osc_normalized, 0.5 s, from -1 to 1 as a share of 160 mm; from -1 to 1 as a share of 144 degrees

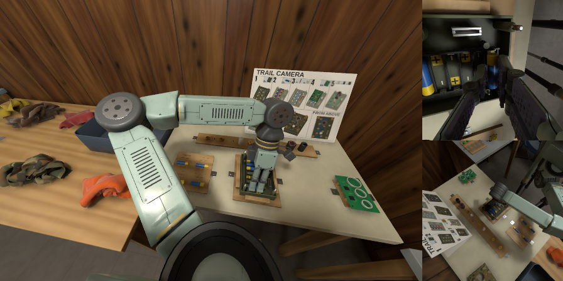R 482 -104 48, -34 1 -94, -94 2 34, 13. Base. Camera 236 12 490, 69 10 -71, 15 -99 0

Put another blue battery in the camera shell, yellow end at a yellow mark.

[-0.006, 0.007, -0.027, 0.000, 0.000, 0.000, 0.87, 0.000, 0.000, 0.000]
